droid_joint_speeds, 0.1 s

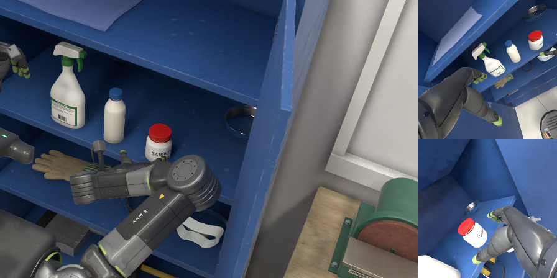R joints 126 27 -122 134 -139 106 25, 478 -145 77, 92 24 -31, 26 -96 4, 96, tips 15 -11 123, 21 105 124, 4 105 126, -13 106 122, -28 104 103. L joints 134 39 -68 102 101 -114 66, 334 158 281, 0 0 -100, -100 0 0, 96, tips 15 12 123, 21 -106 124, 4 -106 125, -13 -107 122, -28 -104 102. Torso joints 334. Camera -614 -611 1174, 74 20 -64, 38 -91 15

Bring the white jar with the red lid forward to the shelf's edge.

[0.32, -0.17, -0.06, 0.39, 0.35, 0.00, 0.41, 0.00, 0.000, 0.000, 0.000, 0.000, 0.000, 0.000, 0.000, 0.000, 0.000, 0.000, 0.000, 0.000, 0.000, 0.000, 0.000, -0.03, 0.01, -0.01, 0.04, -0.01, 0.02, 0.03, 0.00, 0.000, 0.000, 0.000, 0.000, 0.000, 0.000, 0.000, 0.000, 0.000, 0.000, 0.000, 0.000, 0.000, 0.000, 0.000, 0.014]
